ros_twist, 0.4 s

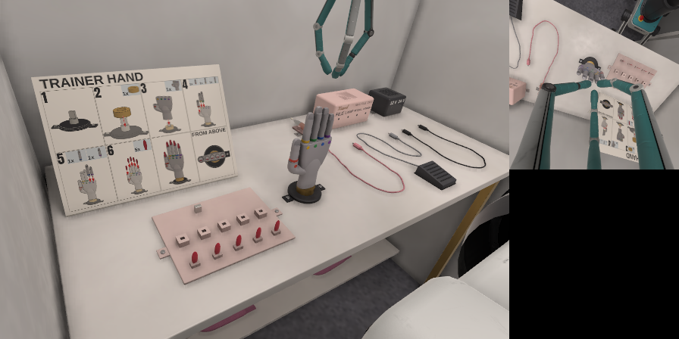R 518 -316 337, 1 2 -100, 15 99 2, 13, tips 0 -13 199, 12 6 199, -11 7 199. Camera 68 182 525, 67 -48 -56, -54 -84 8

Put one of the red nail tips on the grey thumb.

twist: {linear: {x: -0.065, y: 0.139, z: -0.151}, angular: {x: -0.02, y: 0.02, z: -0.39}}
gripper: {position: 0.015}
thumb: {thumb_x: 0.000, thumb_y: 0.000, thumb_z: 0.000}
index: {index_x: 0.000, index_y: 0.000, index_z: 0.000}
middle: {middle_x: 0.000, middle_y: 0.000, middle_z: 0.000}
